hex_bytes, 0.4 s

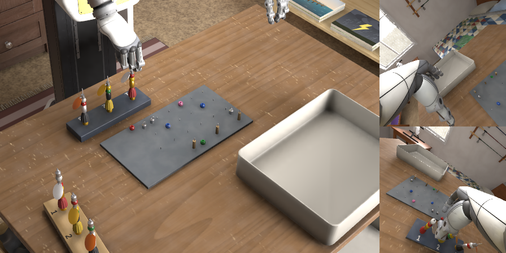R -110 1051 1319, 6 100 2, 63 -2 -78, 13, tips 16 30 122, 18 72 124, 7 47 80, -11 44 71. L 215 880 1365, 0 100 0, -56 0 83, 104, tips 9 10 133, 25 -112 135, 6 -113 135, -11 -113 131. Camera 1203, 3 69 72, 100 -5 0

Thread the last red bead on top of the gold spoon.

6B89BA862802755B63DFC8008008008008008008008008008008008008007FC803800800800000800800800800800800800800800800800800
